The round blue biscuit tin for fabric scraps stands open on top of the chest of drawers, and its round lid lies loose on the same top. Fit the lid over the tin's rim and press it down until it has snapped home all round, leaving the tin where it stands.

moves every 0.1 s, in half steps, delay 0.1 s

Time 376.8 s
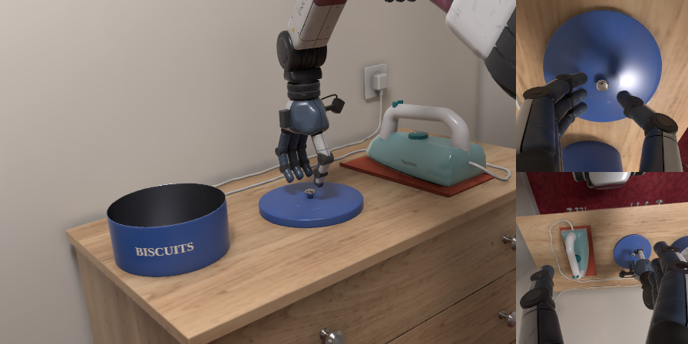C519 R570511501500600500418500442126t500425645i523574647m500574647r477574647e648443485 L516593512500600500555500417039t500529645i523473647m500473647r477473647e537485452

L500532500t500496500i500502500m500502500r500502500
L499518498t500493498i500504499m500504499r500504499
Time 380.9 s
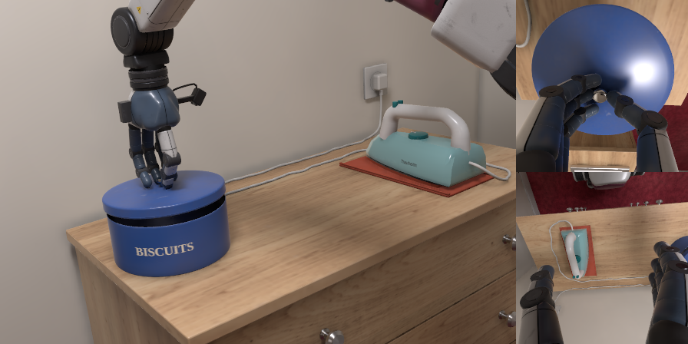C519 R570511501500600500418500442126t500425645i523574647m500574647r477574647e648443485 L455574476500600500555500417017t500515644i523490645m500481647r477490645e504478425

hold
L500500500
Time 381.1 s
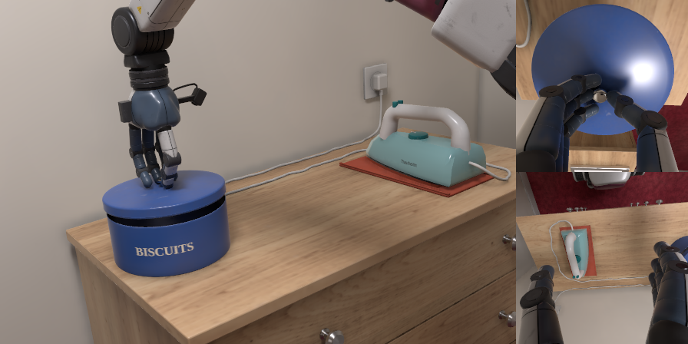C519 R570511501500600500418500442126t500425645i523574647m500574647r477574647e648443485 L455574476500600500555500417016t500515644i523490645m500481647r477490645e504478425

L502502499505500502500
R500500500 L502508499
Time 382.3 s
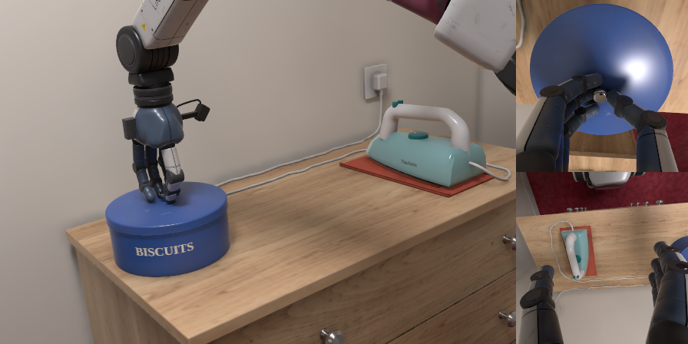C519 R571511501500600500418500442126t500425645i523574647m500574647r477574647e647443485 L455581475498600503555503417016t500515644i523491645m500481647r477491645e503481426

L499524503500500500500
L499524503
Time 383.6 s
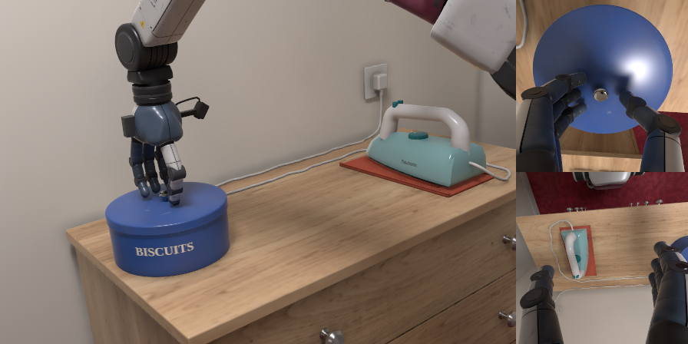C519 R570511501500600500418500442126t500425645i523574647m500574647r477574647e648443485 L455579476498600503555503417060t500537645i523468646m500460646r477468646e503479425

L511416483t500498500
L518408474
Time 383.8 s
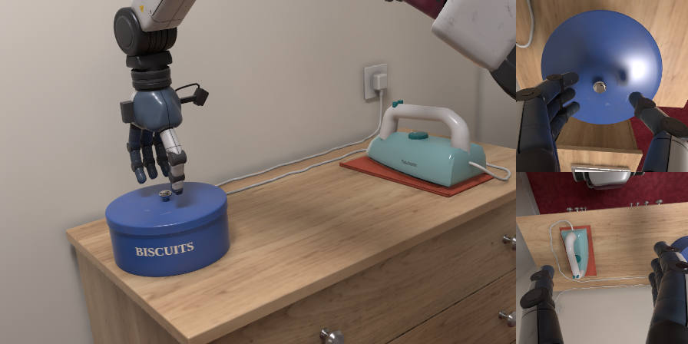C519 R570511501500600500418500442126t500425645i523574647m500574647r477574647e648443485 L456572475498600503555504417071t500546644i523461646m500457646r477461647e505475423

L526408465
L530418458
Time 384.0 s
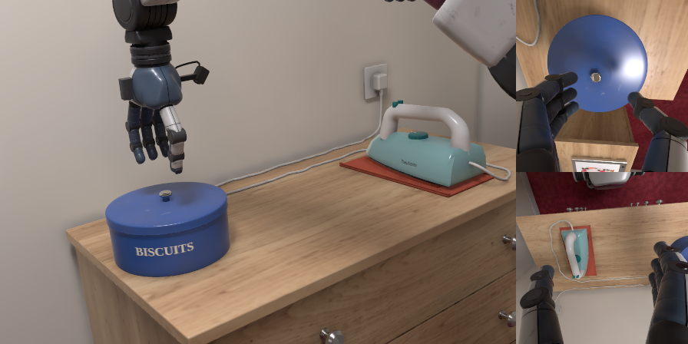C519 R570511501500600500418500442126t500425645i523574647m500574647r477574647e648443485 L457563472498600503555504417068t500544644i523460646m500459646r477460647e508468419

L528440458
L524460466
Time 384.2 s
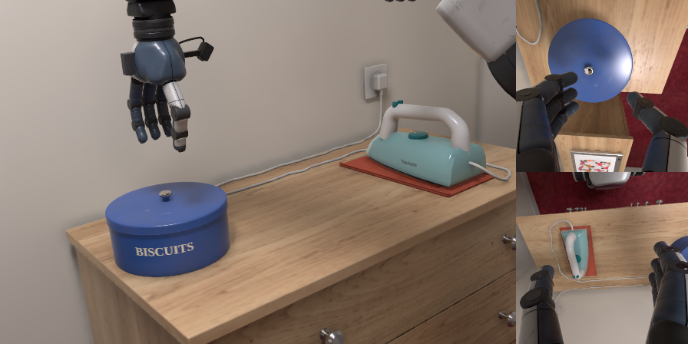C519 R570511501500600500418500442126t500425645i523574647m500574647r477574647e647443485 L460554468498600503555504417067t500543644i523460646m500459647r477460647e511461414

L514480480
L506494494
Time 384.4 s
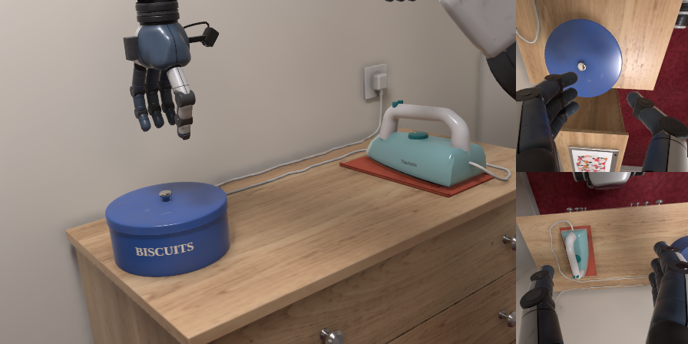C519 R570511501500600500418500442126t500425645i523574647m500574647r477574647e647443485 L463549464498600504555504417067t500543644i523460646m500459647r477460647e514456410

hold
hold
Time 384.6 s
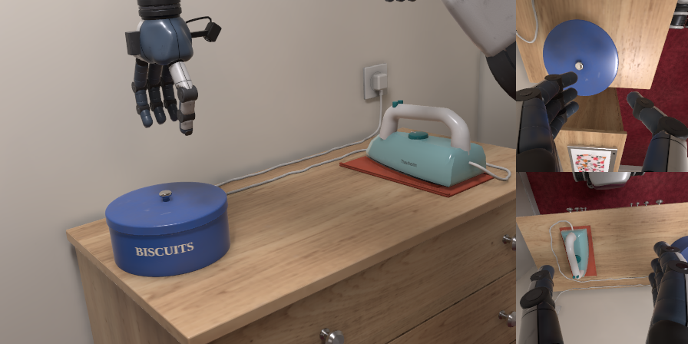C519 R570511501500600500418500442126t500425645i523574647m500574647r477574647e647443485 L464548463498600503555504417067t500543644i523460646m500459647r477460647e515455410

L500500500
hold
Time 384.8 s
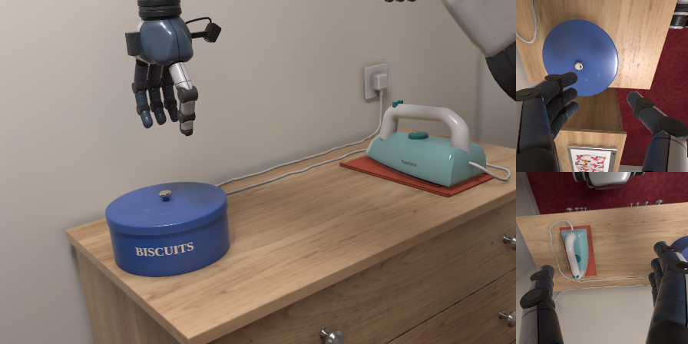C519 R570511501500600500418500442126t500425645i523574647m500574647r477574647e647443485 L464548463498600503555503417067t500543644i523460646m500459647r477460647e514456410

hold
hold
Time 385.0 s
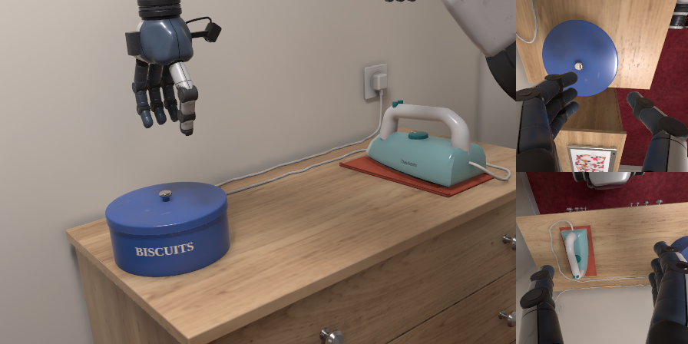C519 R570511501500600500418500442126t500425645i523574647m500574647r477574647e648443485 L464548463498600503555503417067t500543644i523460646m500459647r477460647e514455410

hold
hold
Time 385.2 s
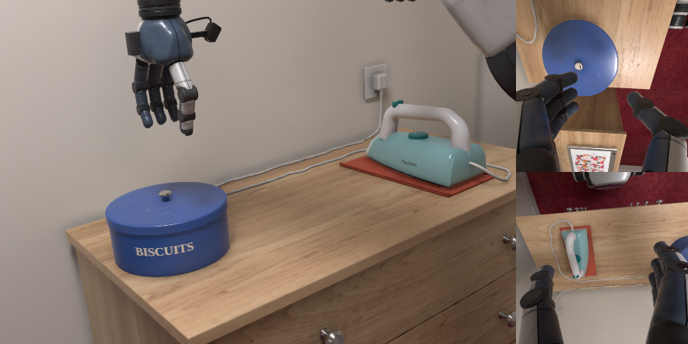C519 R570511501500600500418500442126t500425645i523574647m500574647r477574647e648443485 L464548463498600503555503417067t500543644i523460646m500459647r477460647e514456410

hold
hold
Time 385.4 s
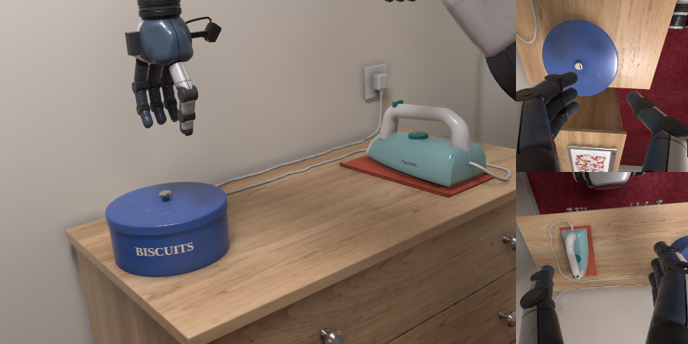C519 R570511501500600500418500442126t500425645i523574647m500574647r477574647e648443485 L464548463498600503555503417067t500543644i523460646m500459647r477460647e514456410

done
